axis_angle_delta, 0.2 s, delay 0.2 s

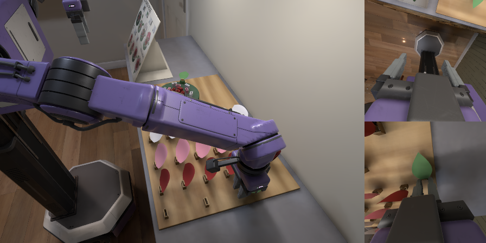R 610 -514 38, 2 1 -100, -4 -100 -1, 17. L 270 107 257, 0 0 -100, 0 -100 0, 94. Base. Camera 387 -716 557, 21 68 -71, 95 -30 -1

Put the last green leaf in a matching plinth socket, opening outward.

right position: 0.0 0.0 0.0; rotation: 0.57 0.82 0.05 0.1; gripper: 1.1
left position: 0.0 0.0 0.0
